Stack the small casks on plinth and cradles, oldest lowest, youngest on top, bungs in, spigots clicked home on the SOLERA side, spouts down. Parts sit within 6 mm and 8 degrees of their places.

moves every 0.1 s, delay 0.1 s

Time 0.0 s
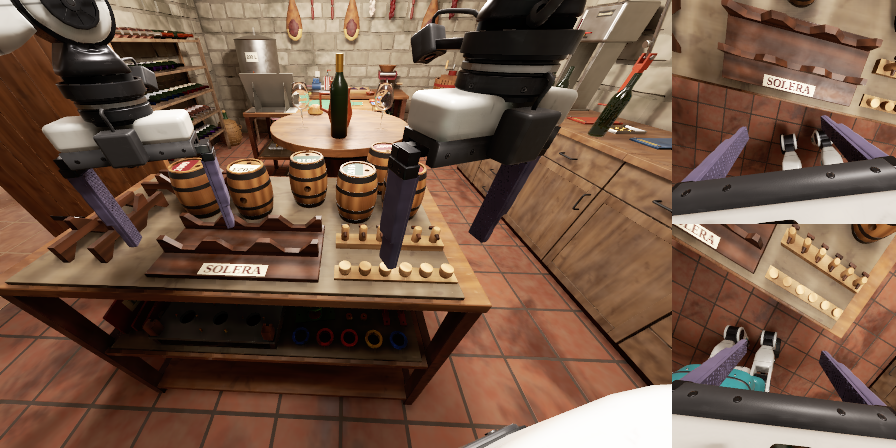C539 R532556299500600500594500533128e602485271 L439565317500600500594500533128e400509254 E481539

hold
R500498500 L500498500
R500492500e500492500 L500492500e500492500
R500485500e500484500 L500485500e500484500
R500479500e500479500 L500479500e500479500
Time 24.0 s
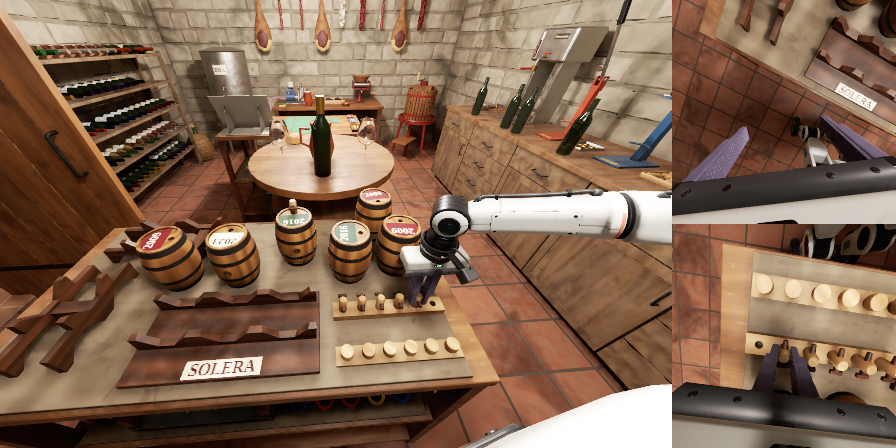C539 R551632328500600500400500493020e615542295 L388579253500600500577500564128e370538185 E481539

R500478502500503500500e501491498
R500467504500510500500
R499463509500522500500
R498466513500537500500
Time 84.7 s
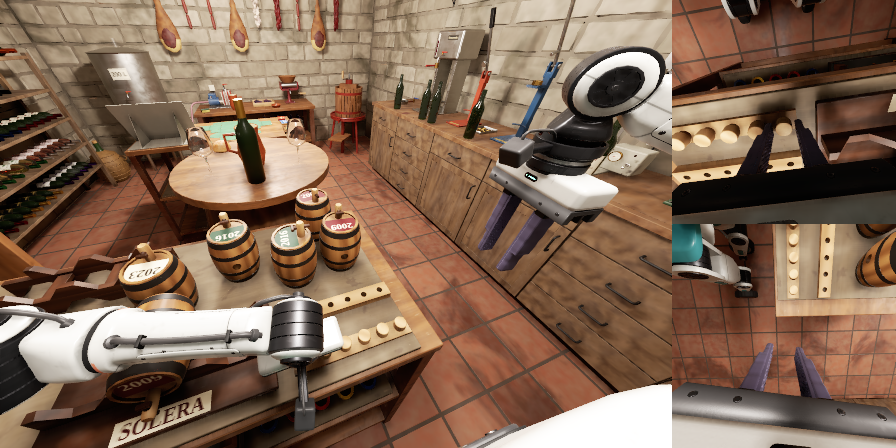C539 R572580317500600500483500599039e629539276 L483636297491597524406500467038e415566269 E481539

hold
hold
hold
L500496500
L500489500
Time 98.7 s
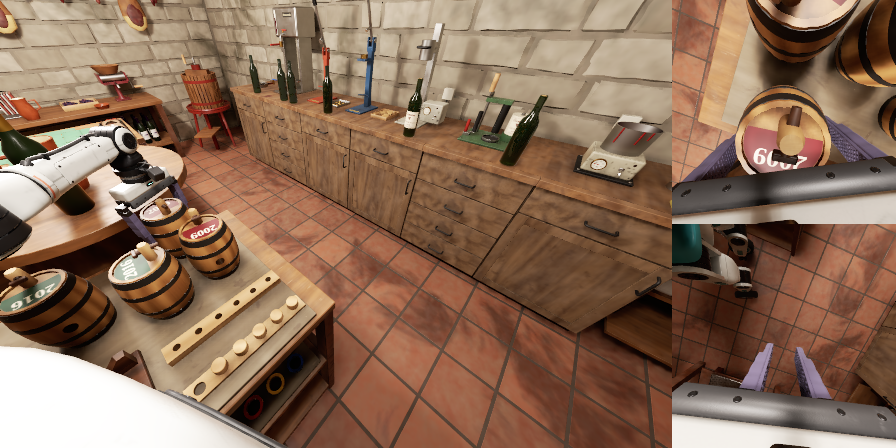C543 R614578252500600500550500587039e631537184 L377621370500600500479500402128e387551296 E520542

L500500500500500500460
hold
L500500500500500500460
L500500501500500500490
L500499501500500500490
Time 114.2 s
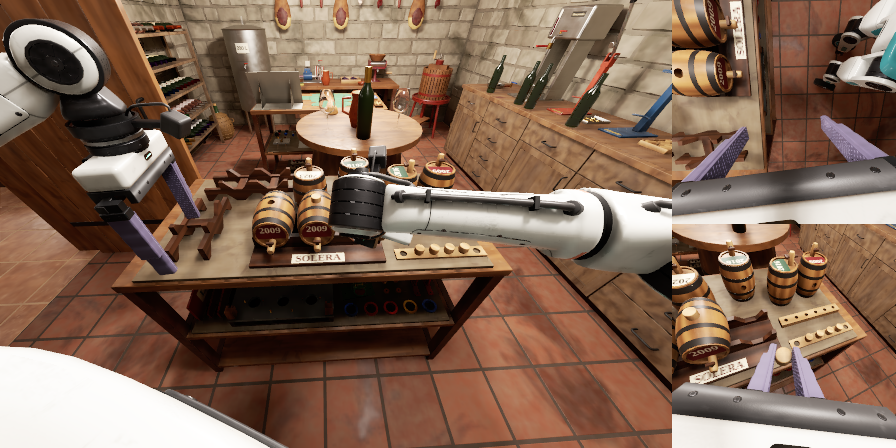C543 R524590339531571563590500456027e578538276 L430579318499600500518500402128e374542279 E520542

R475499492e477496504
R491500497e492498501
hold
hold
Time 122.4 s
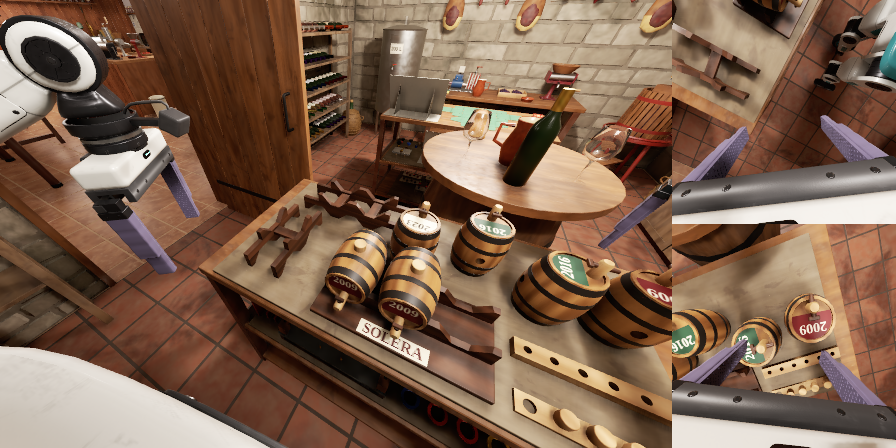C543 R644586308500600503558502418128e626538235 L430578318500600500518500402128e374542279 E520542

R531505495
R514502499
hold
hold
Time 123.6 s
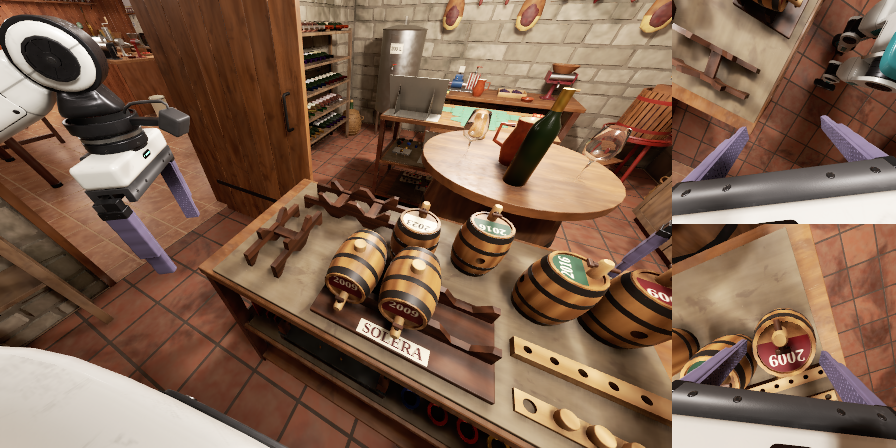C543 R658607305500600500556500417128e624544238 L430578318500600500518500402128e374542279 E520542

R500527500
R500520500
R500513500
R500506500
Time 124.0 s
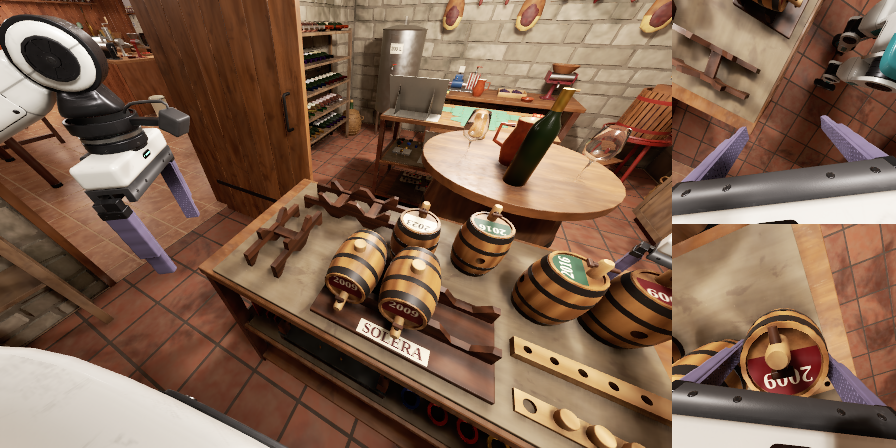C543 R658619305500600500556500417128e624550238 L430578318500600500518500402128e374542279 E520542

R500502500
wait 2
R500500500500500500460
R500500500500500500460
R500500500500500500460
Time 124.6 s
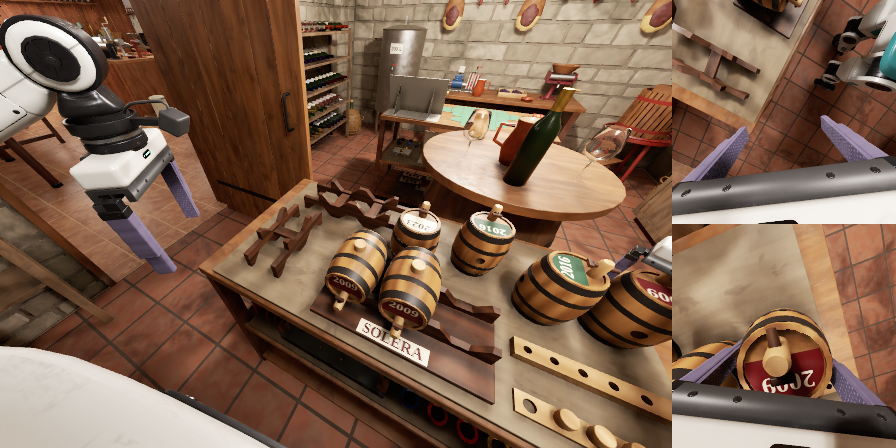C543 R658621305500600500556500417128e624550237 L430578318500600500518500402128e374542279 E520542

R500500500500500500460
R501499500500500500490
R500495500500500500490
R500490500500500500490
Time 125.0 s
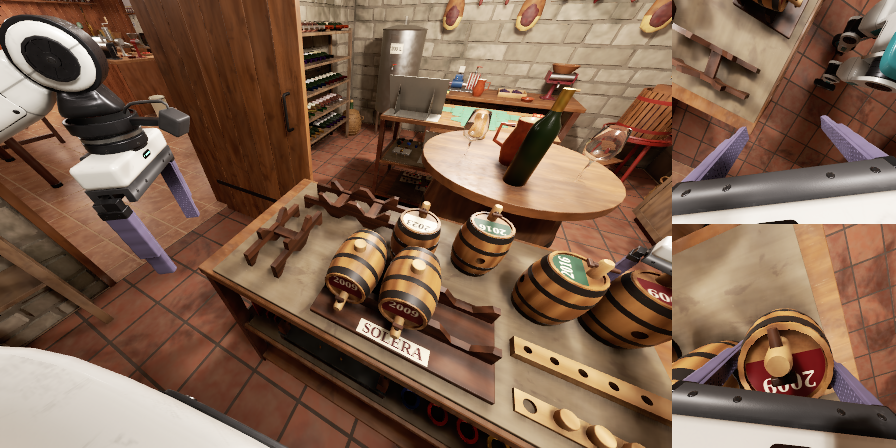C543 R658621305500600500556500417123e624550238 L430578318500600500518500402128e374542279 E520542

R500482501
R500477500
R500475500
R500478500
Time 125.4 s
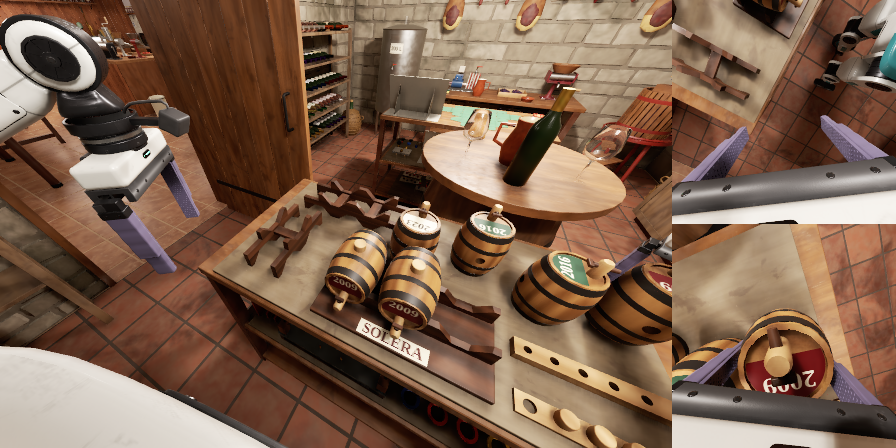C543 R658613305500600500556500417123e624548237 L430578318500600500518500402128e374542279 E520542

R500487501
hold
hold
hold
B499500499
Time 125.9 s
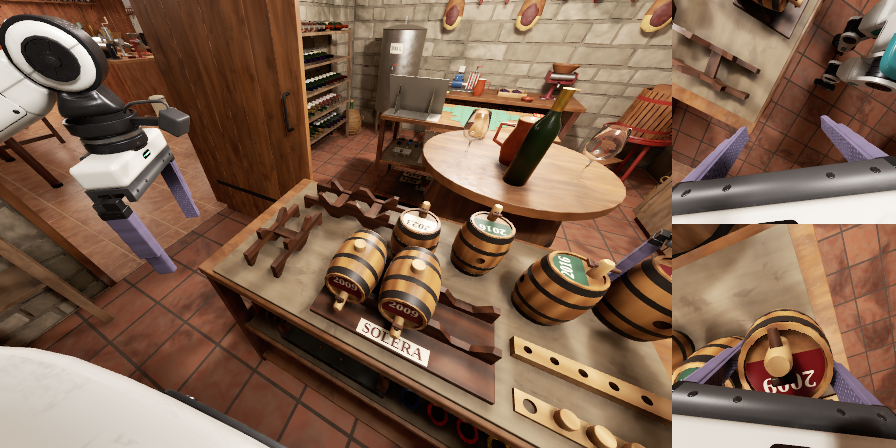C543 R658609305500600500556500417123e624546238 L430578318500600500518500402128e374542279 E520542

R499498500 B490500493
B475500483
B461501473
R501495495 L500498496 B453502468
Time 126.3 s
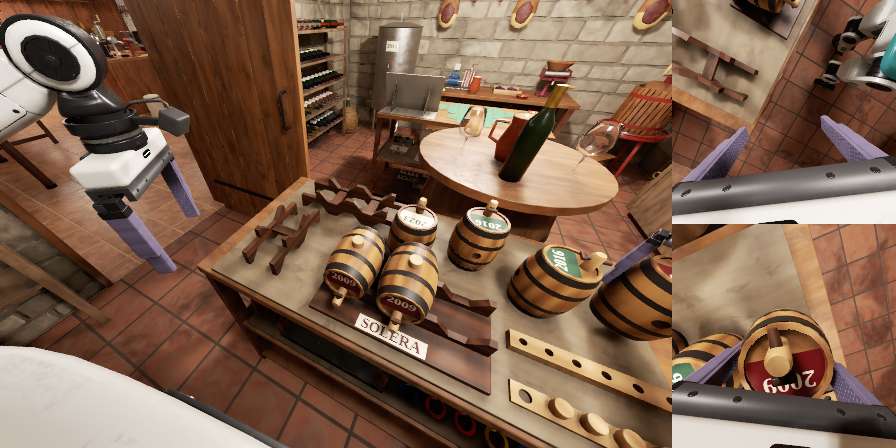C543 R658610304500600499557500418123e623546234 L430578318500600499518499402128e374542277 E520542

B453501468
B462501473
R499499502 B477501483
L499501502
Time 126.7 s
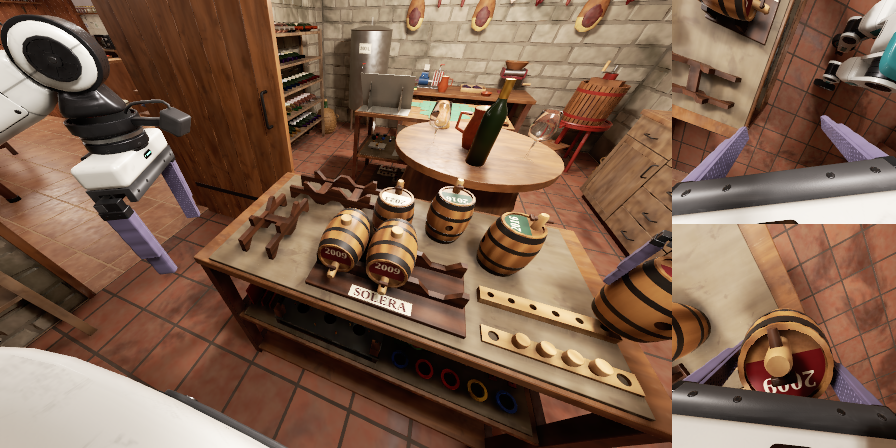C542 R658609305500600501556501417123e625546238 L430578318500600500518500402128e374542280 E520542

R498500504
hold
hold
hold
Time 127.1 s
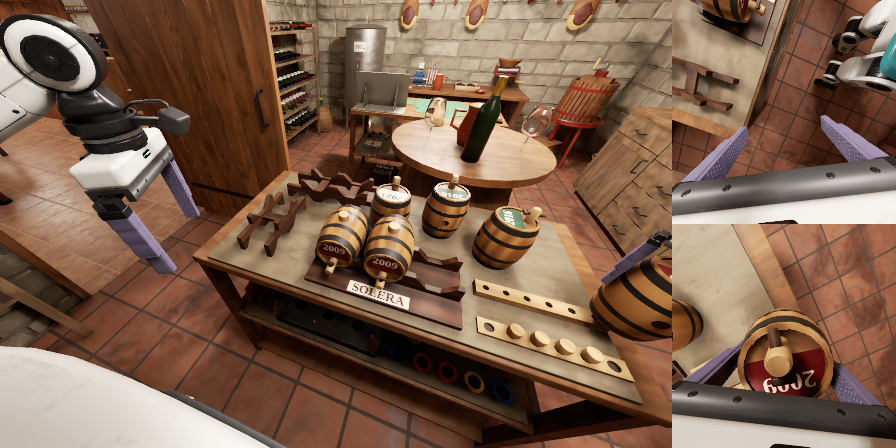C543 R658610305500600500557500418123e624546237 L430578318500600500518500402128e374542279 E520542

hold
hold
R500498500
hold
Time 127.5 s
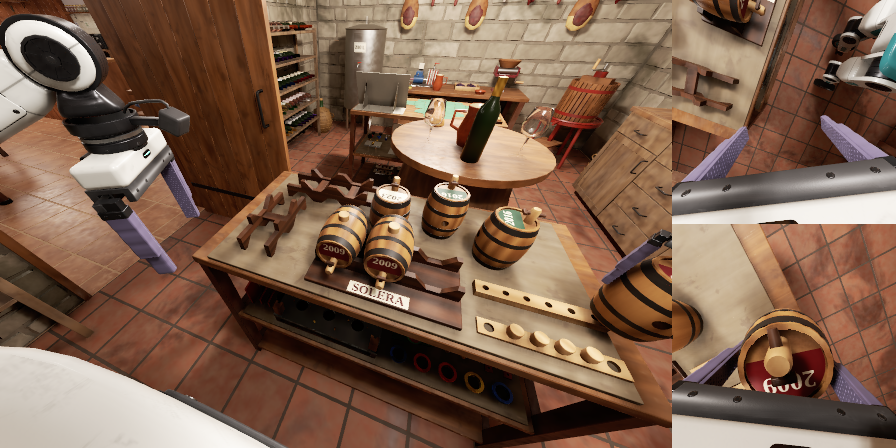C543 R658610305500600500556500417123e624546237 L430578318500600500518500402128e374542279 E520542

hold
R487490504502496499500
R475482508504491498500
R468476511508480495500
R467475513512470493500
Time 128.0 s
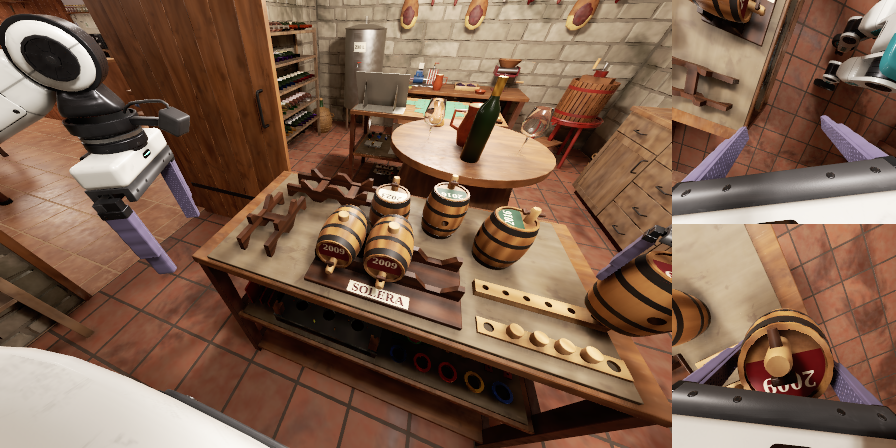C543 R654607306501600502560501420123e626546234 L430578318500600500518500402128e374542279 E520542

R469476513513466491500
R472478513512466489500
R473478513512466486500
R473478513511466484500e505495480
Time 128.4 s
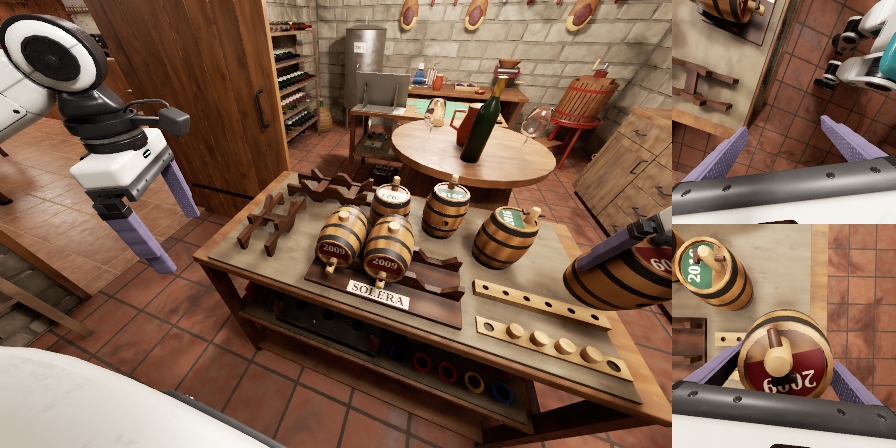C543 R639597312510597524592501460123e630545222 L430578318500600500518500402128e374542279 E520542

R473478512510467482500
R473478512510468480500
R472480512509469478500
R471482512509470477500
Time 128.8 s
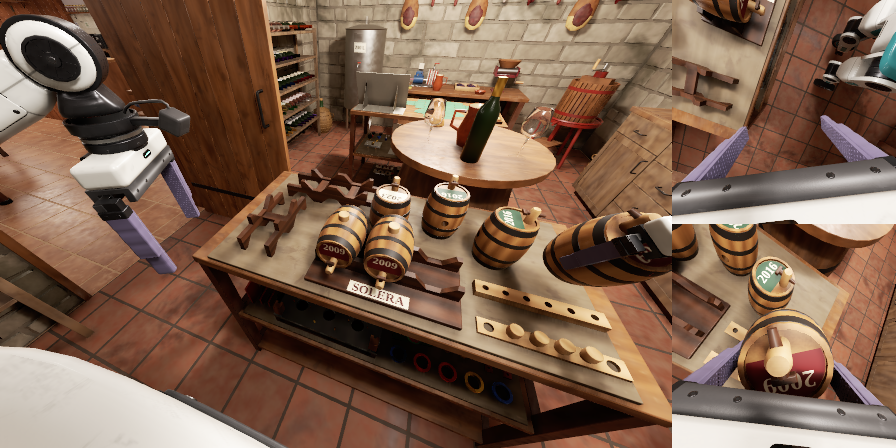C543 R628588318518587546597476508123e632544215 L430578318500600500518500402128e374542279 E520542

R470486512508472476500
R469490512507473474500
R468496513506474472500
R468501512506476471500
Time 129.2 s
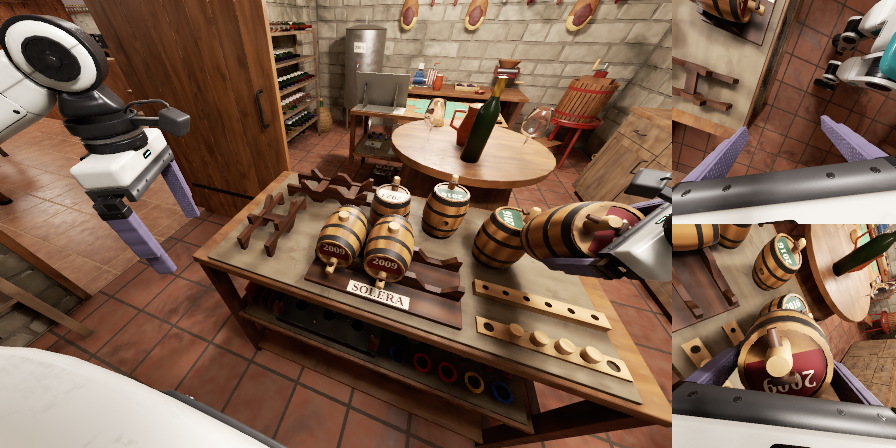C543 R615582323524572565569440541123e632545213 L430578318500600500518500402128e374542279 E520542

R470505511506478469500e498505510
R472509511506479468500
R472511511505481467500
R473513510504484465500
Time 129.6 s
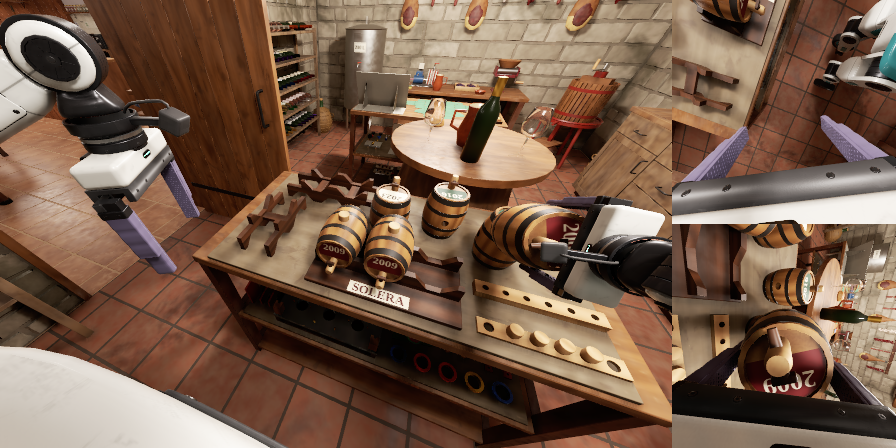C543 R603584328529555578525417550123e631548218 L430578318500600500518500402128e374542279 E520542

R474512510504486464500
R473512509504487464500
R474512509504489463500e483517531
R473513509504492462500e480516535
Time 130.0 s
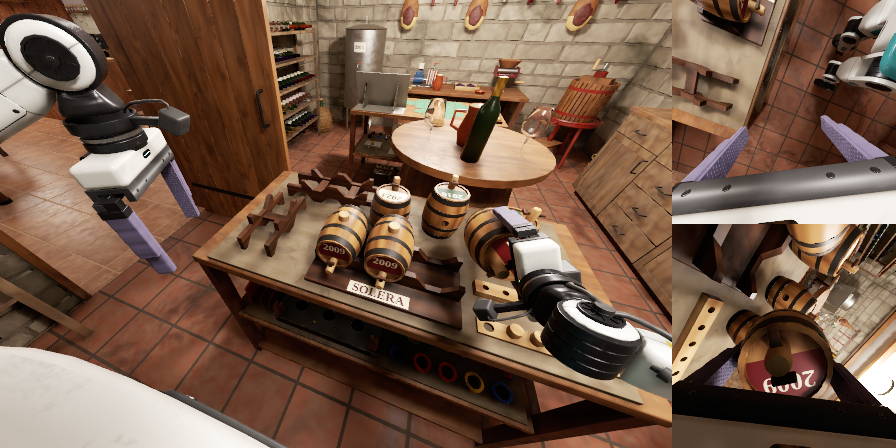C543 R589591333533530589460419542123e627556229 L430578318500600500518500402128e374542279 E520542

R469514510503494462500
R466517510503496465500
R467517509502497475500
R472516507501499486500
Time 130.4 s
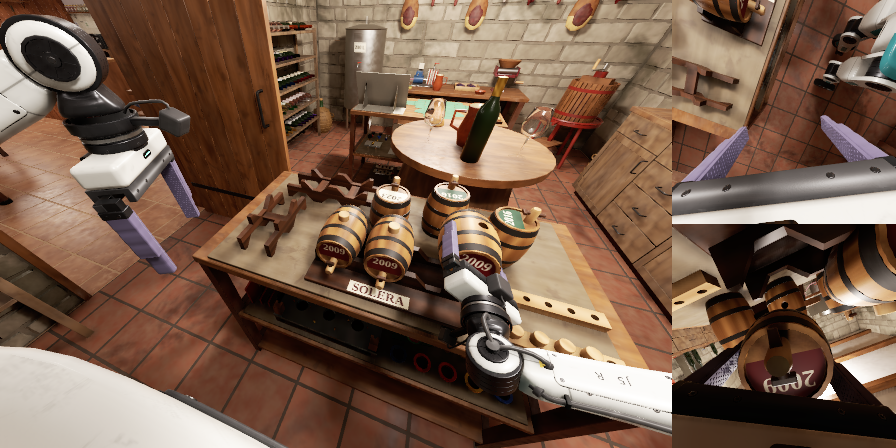C543 R576599337535506594418453533123e615565245 L430578318500600500518500402128e374542279 E520542

R484509504
R495502502501499499500
R500498500
hold
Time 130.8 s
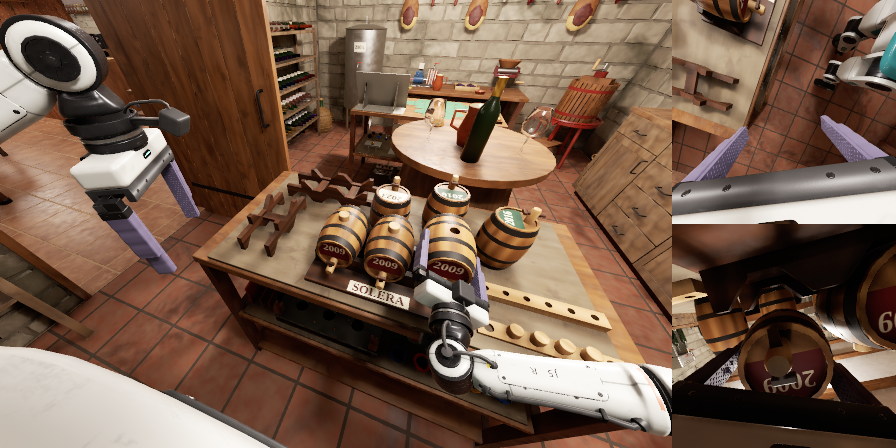C543 R569604339534501594412464532123e608570251 L430578318500600500518500402128e374542279 E520542

hold
hold
R500498501
hold
R500498500501500499500
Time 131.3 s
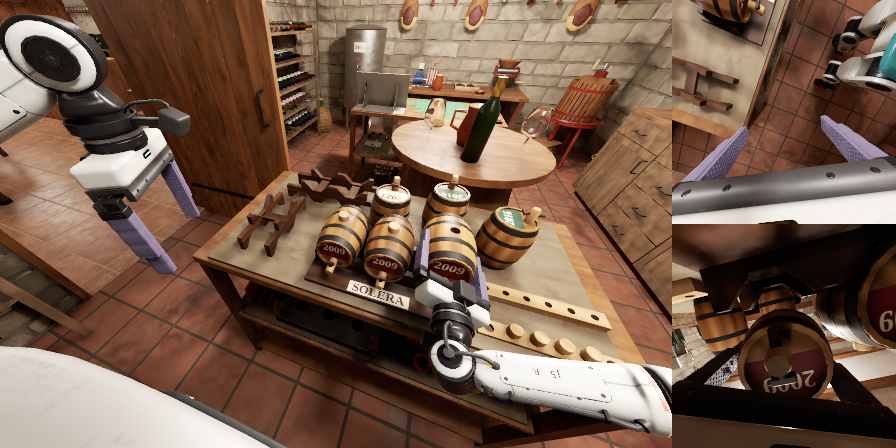C543 R569604339534501594412464532123e609570251 L430578318500600500518500402128e374542279 E520542

hold
hold
hold
R500508500
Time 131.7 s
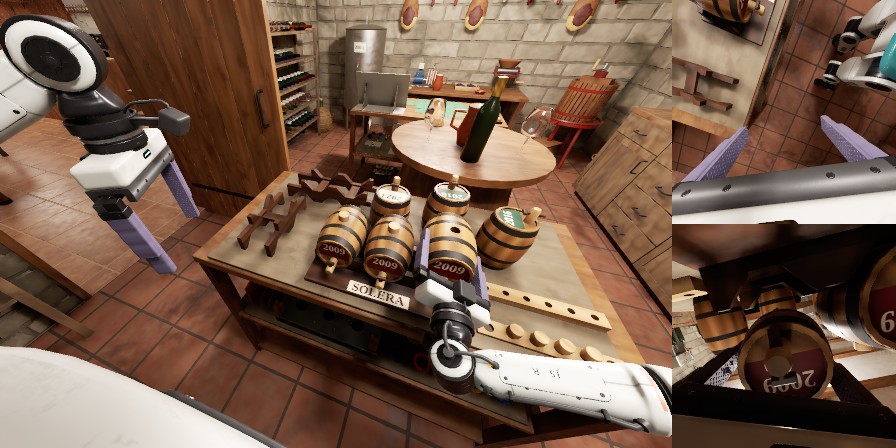C543 R569604339534500594412464532123e608570251 L430578318500600500518500402128e374542279 E520542

R500518500e494508502
R499521499
R500518499
R500514500
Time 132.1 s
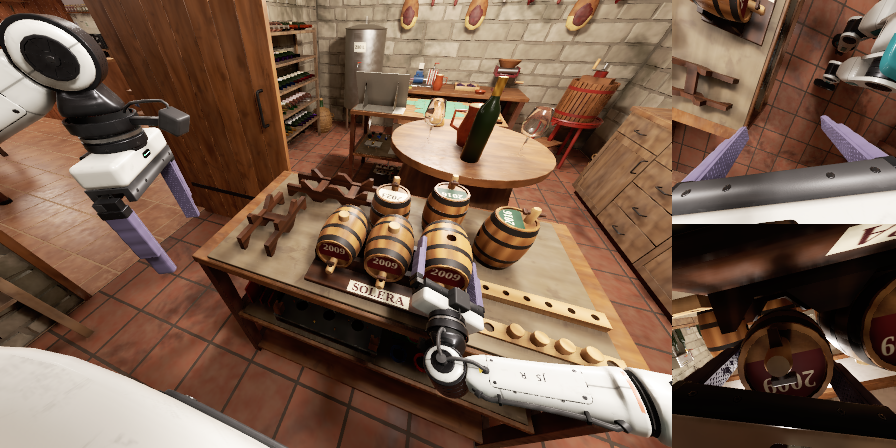C543 R569610339534500594412464532123e606573251 L430578318500600500518500402128e374542279 E520542

R500510500
hold
hold
hold
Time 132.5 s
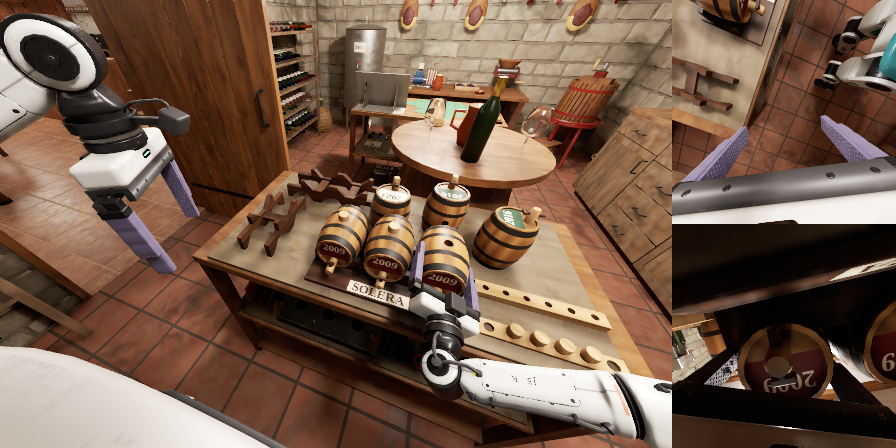C543 R569615339534500594412464532123e605575251 L430578318500600500518500402128e374542279 E520542

hold
R500501500500500500510
hold
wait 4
R500498498
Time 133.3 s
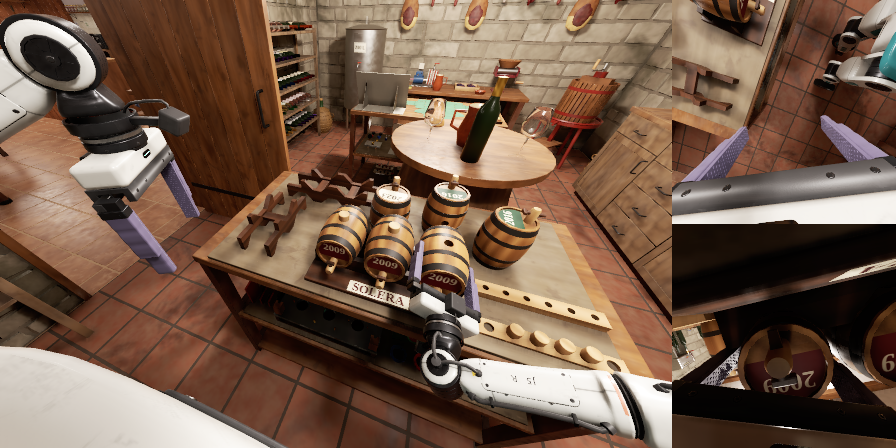C543 R569615339534500594412464532128e605576251 L430578318500600500518500402128e374542279 E520542

R501489490
R502478481
R503471474e517484491
R503468471
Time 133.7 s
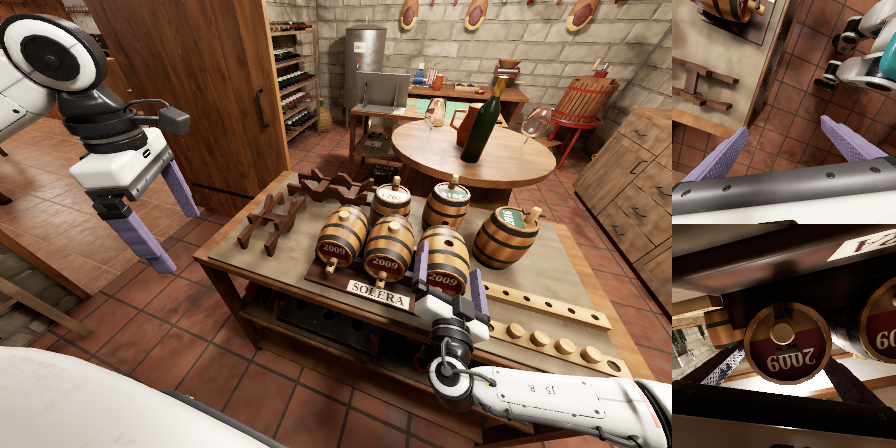C543 R569608333534500594412464532128e608573249 L430578318500600500518500402128e374542279 E520542

R503470473
R503475479
R502485488
hold
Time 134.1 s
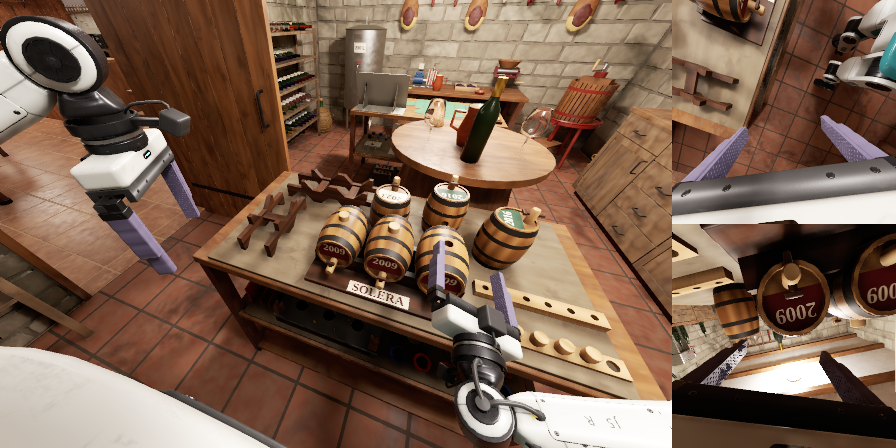C543 R570597323534500594412464532128e615568245 L430578318500600500518500402128e374542279 E520542

hold
hold
hold
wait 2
R500501500
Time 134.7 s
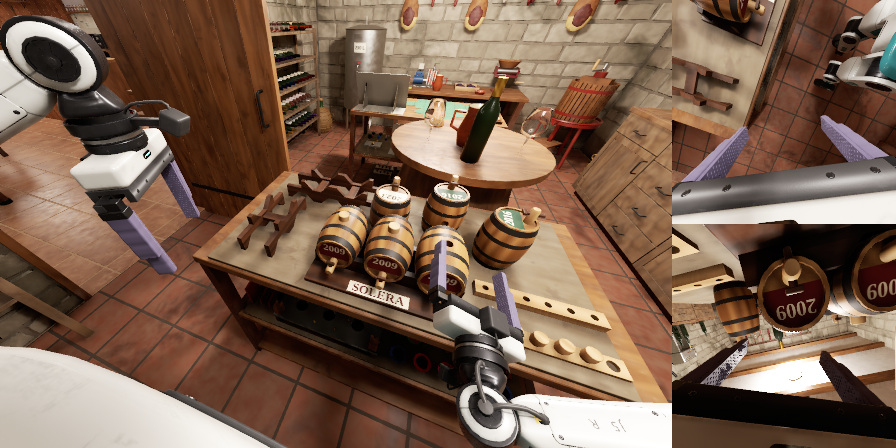C543 R570596323534500594412464532128e615567245 L430578318500600500518500402128e374542279 E520542

hold
hold
hold
R514505494499500508460
R528510489498501518460
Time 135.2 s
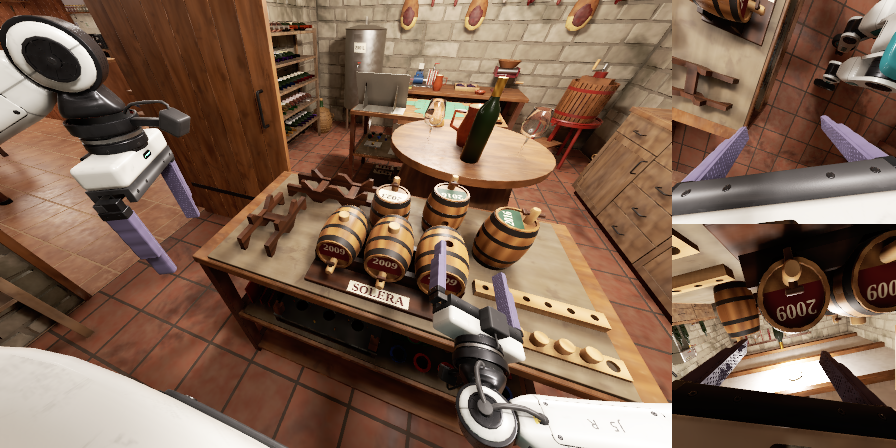C543 R570597323534500594412464532128e615568245 L430578318500600500518500402128e374542279 E520542

R533513486497503530460e527487461
R532515486496505540460e525484457
R530514487496508544460e522483455
R529514487496511544461e517484456
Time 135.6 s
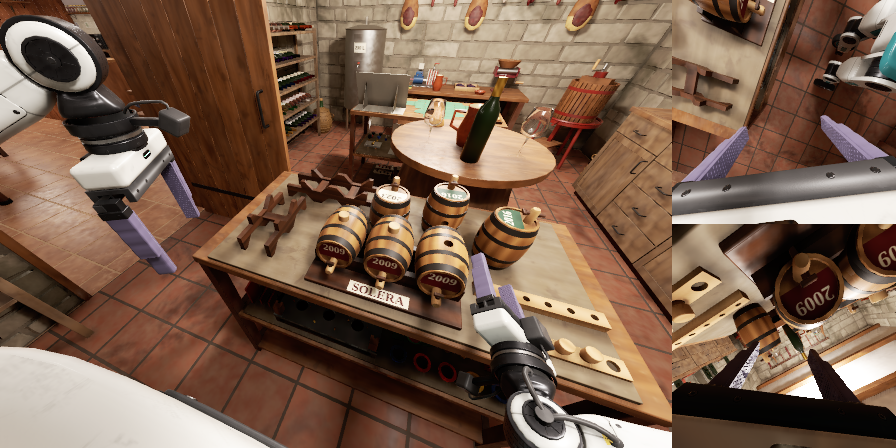C543 R583602317534519592436433537078e626563229 L430578318500600500518500402128e374542279 E520542

R529514487496514543500e513483459
R528514486495516541500e510482462
R528513486495519540500e507481467
R528513485494522539500e504484471
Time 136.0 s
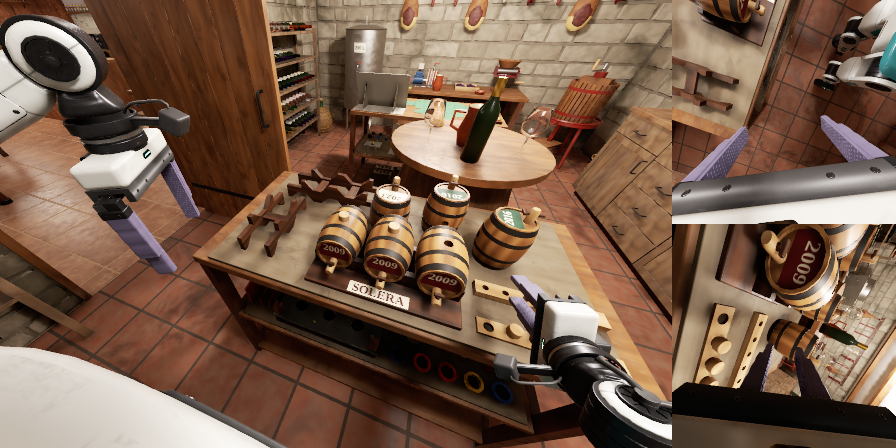C543 R595607312531543585490413548039e632555210 L430578318500600500518500402128e374542279 E520542

R528513485493525537500
R528514485492527536500
R528513485492529534500
R527513484491531532500
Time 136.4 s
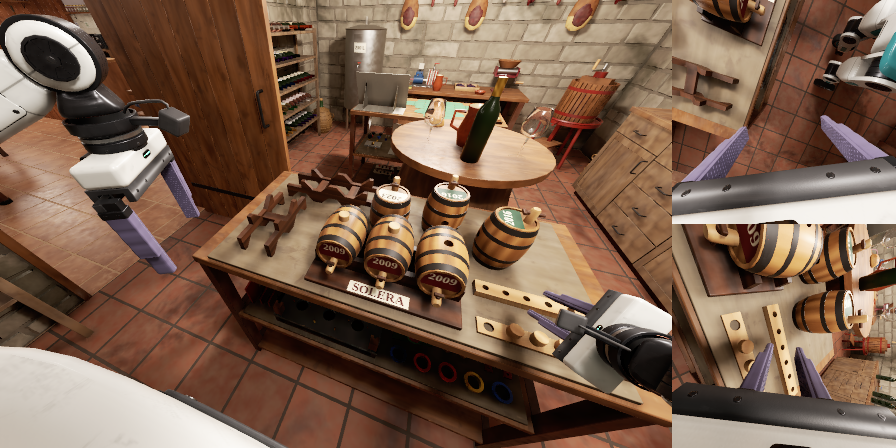C543 R609614305525570567562435544039e633549200 L430578318500600500518500402128e374542279 E520542

R527512483490533529500
R527512483489534527500
R528512483488536524500
R528512483488536521500
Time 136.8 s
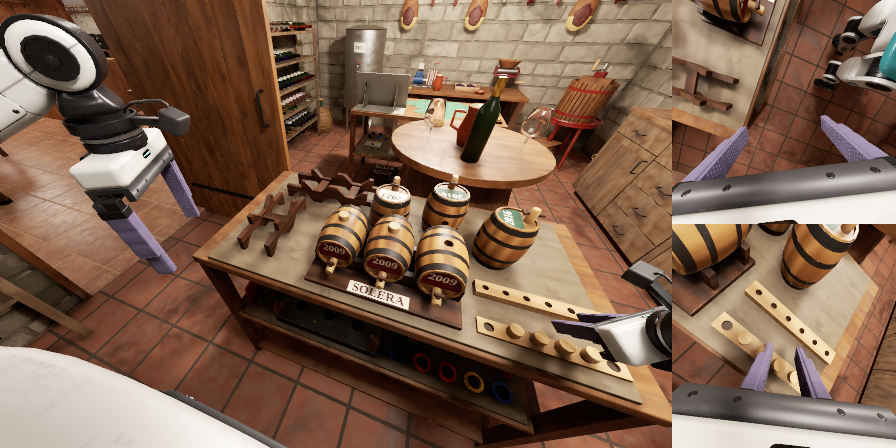C543 R621619298517588545597477509039e633547197 L430578318500600500518500402128e374542279 E520542

R529511483490528516500
R529510484493519510500
R519506490497510504500
hold
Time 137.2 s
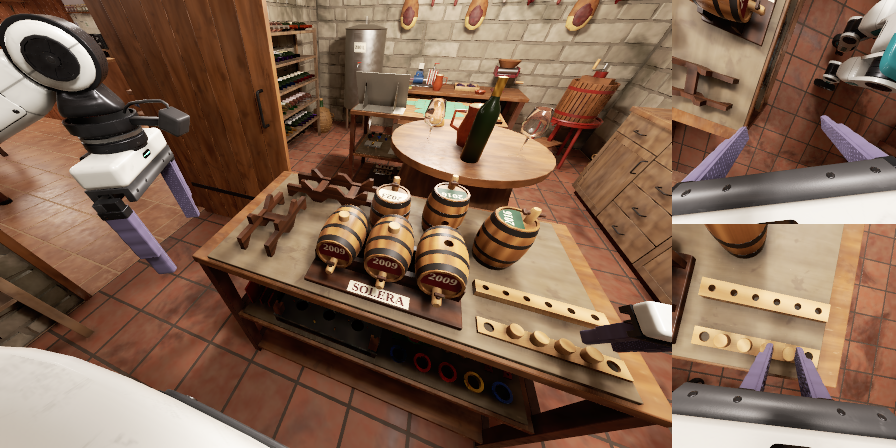C543 R634623291509596526595500469039e633548200 L430578318500600500518500402128e374542279 E520542

hold
hold
R500508500
R500516500e500501504
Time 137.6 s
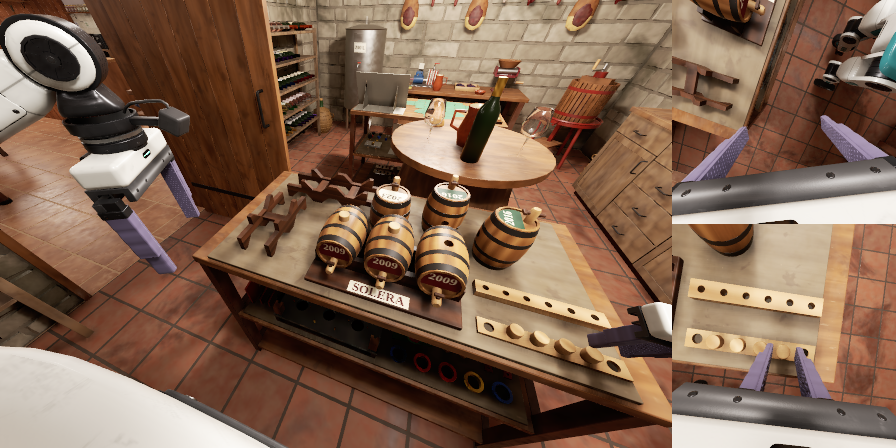C543 R635624290509596525594500466039e633548199 L430578318500600500518500402128e374542279 E520542

R500519499499500500500e500501504
R500517500e500502504
R500516500
R500511500
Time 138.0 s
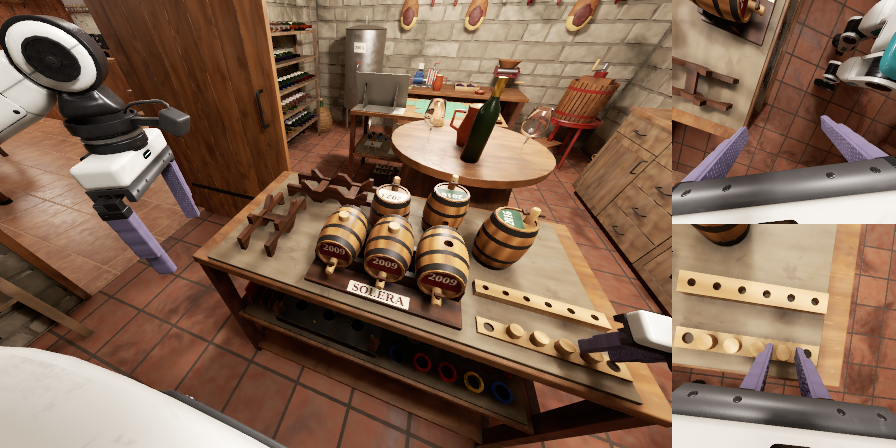C543 R635631290509597524594500466039e633549201 L430578318500600500518500402128e374542279 E520542

R499506500
hold
R500500500
hold
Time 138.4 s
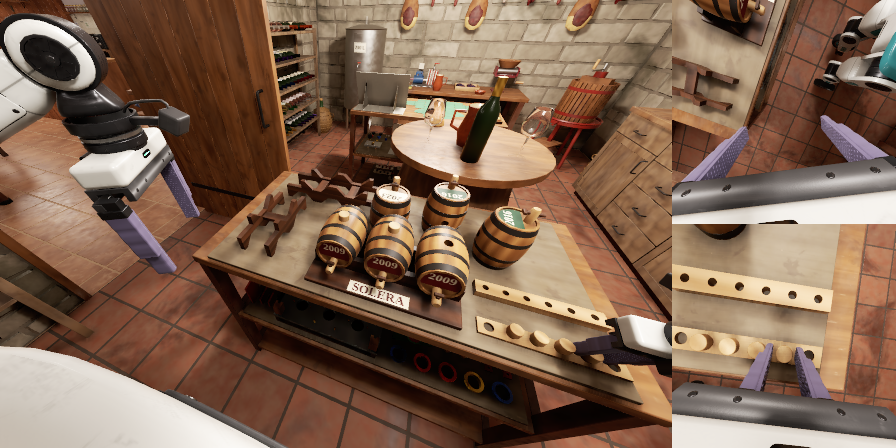C543 R635635290509597524594500466039e633549202 L430578318500600500518500402128e374542279 E520542

R500500500500500500462
hold
hold
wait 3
R500498500
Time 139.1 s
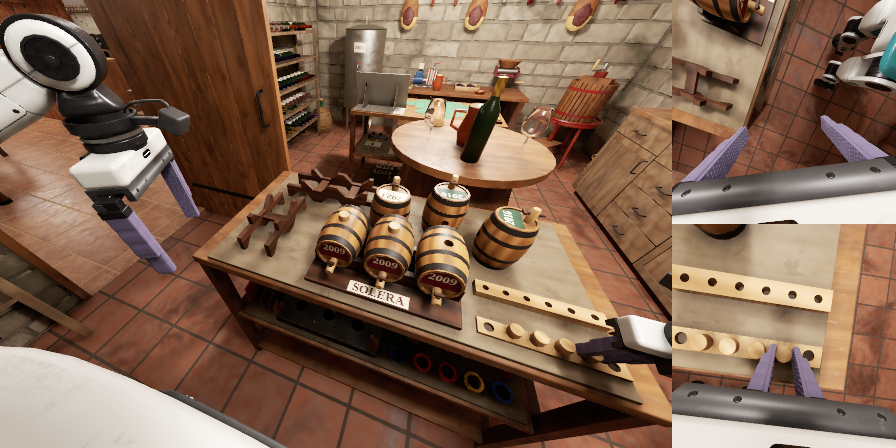C543 R635635290509597524594500466027e633549202 L430578318500600500518500402128e374542280 E520542

R500492500
R500484501
R495473504
R487466509
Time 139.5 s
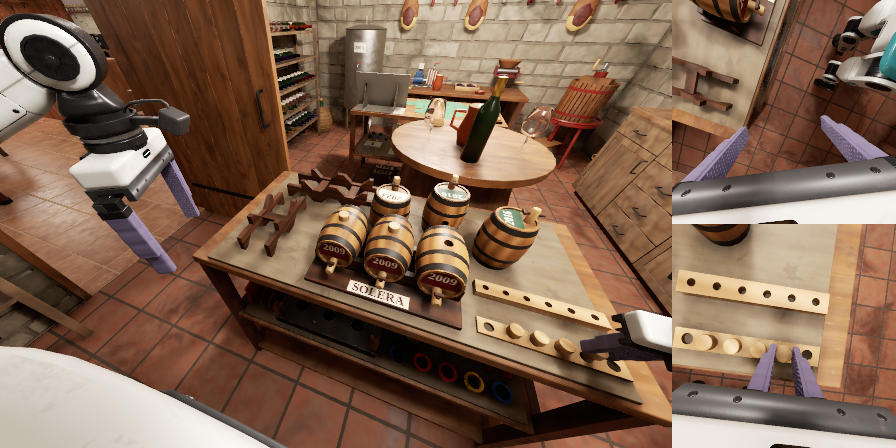C543 R635631290509597524594500466027e633548201 L430578318500600500518500402128e374542280 E520542

R476463518
R466463526500500500500
R461463529
R461463530e495490539
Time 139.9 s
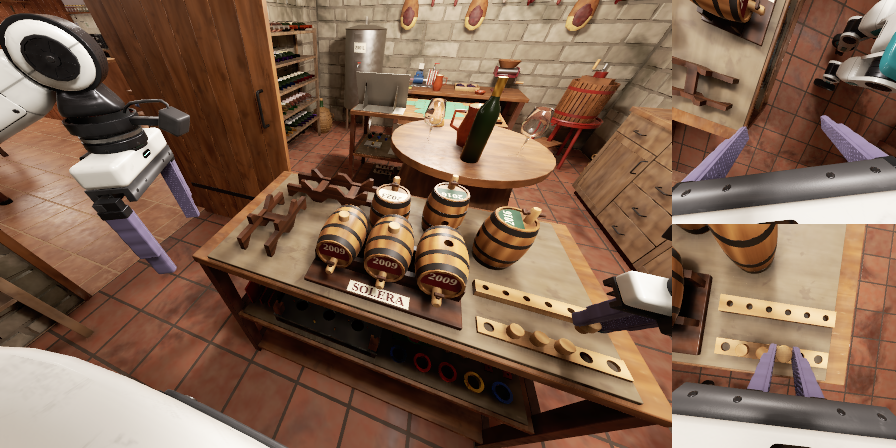C543 R623613299509597524594500466027e633546207 L430578318500600500518500402128e374542279 E520542

R461464530e493487541
R460466531
R457471532
R455476534
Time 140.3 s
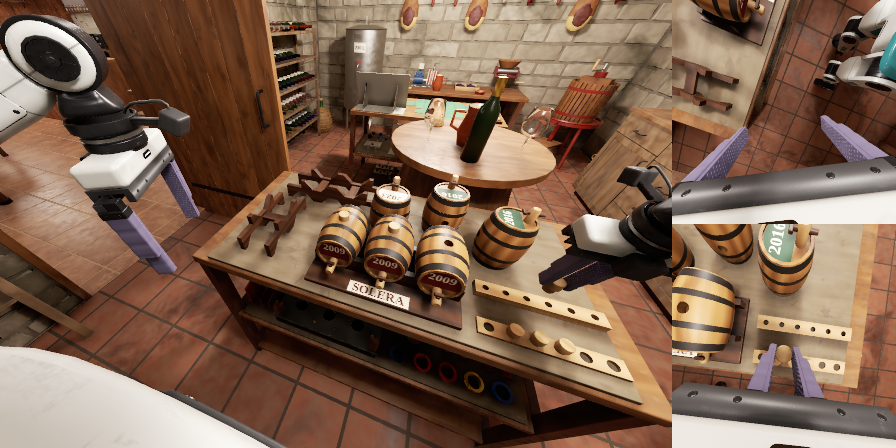C543 R605598312509597524594500466027e630542225 L430578318500600500518500402128e374542279 E520542

R453485535
R452490537e472491546
R451494538e468492544
R452496536e465494541
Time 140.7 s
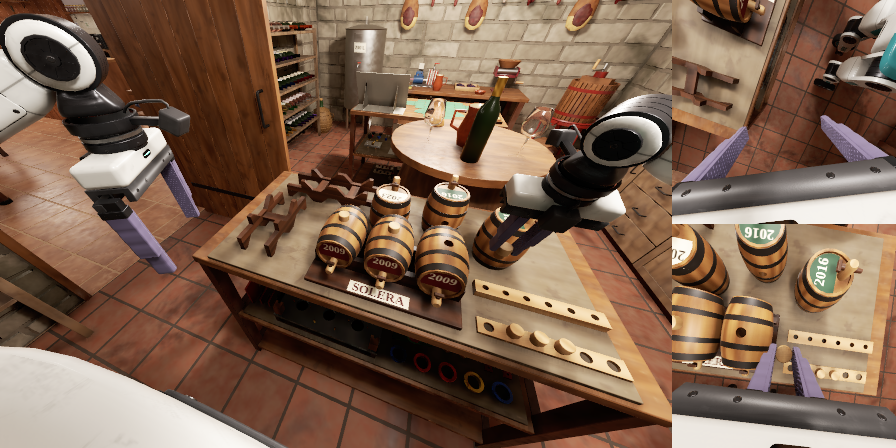C543 R584591328509597524594500466027e619538246 L430578318500600500518500402128e374542279 E520542

R459498530
R469498524
R484499514
R495500504
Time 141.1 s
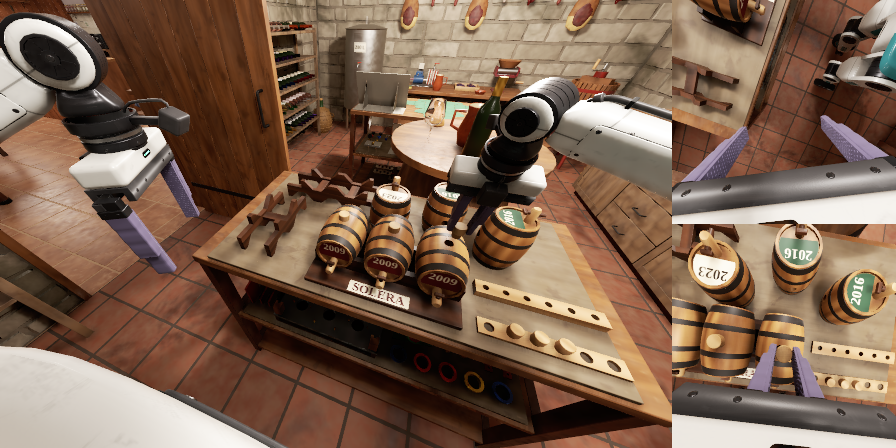C543 R568590340509597524594499466027e605536261 L430578318500600500518500402128e374542280 E520542

R500500500
hold
R500501500
R500507499
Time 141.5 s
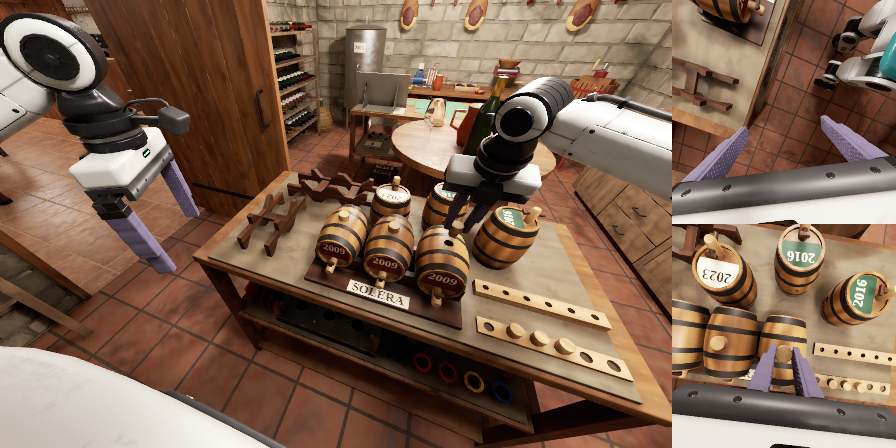C543 R568590340509597524594500466027e604536262 L430578318500600500518500402128e374542280 E520542

R500512497
R500514497
R500513499
R500512500
